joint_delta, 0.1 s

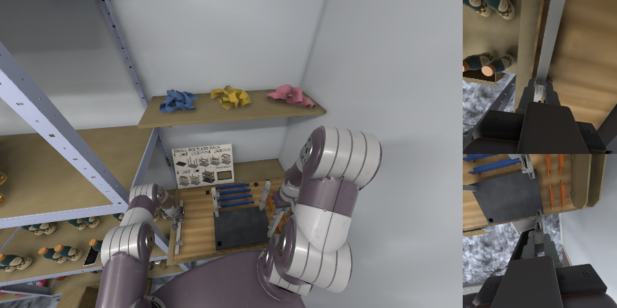R joints 37 -5 33 128 0 24 -27, 247 -328 349, 0 0 -100, -18 -98 0, 19. L joints -6 79 13 69 0 15 -5, 503 146 43, 6 0 -100, -18 -98 -1, 23. Torso joints 982. Base. Camera 22 -28 983, 68 -23 -69, -32 -95 0

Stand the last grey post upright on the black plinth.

R500499499500501501499481 L500499500501499500501477
